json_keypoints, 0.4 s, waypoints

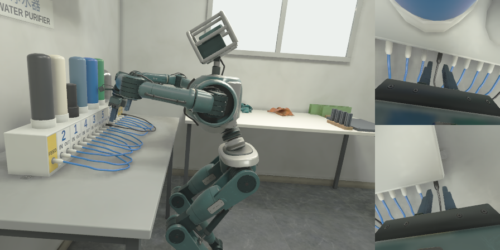R 520 -334 83, 25 6 -97, -1 -100 -7, 25. L 520 -43 84, 26 -8 -96, -2 -100 8, 25. Base. Camera 154 1163 363, -1 -97 -23, -100 -1 7
{"right": {"points": [490.7, -341.3, 199.3, 520.7, -311.4, 84.8, 520.1, -356.5, 81.8]}, "left": {"points": [489.0, -33.5, 199.5, 519.9, -65.5, 85.8, 520.7, -20.4, 82.3]}, "base": [0.0, 0.0, 0.000]}

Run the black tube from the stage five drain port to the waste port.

{"right": {"points": [438.2, -363.0, 261.3, 468.0, -308.8, 148.2, 466.6, -402.7, 141.9]}, "left": {"points": [435.0, -9.7, 260.4, 465.5, -66.3, 148.7, 467.3, 27.5, 141.3]}, "base": [0.1, 0.0, 0.000]}
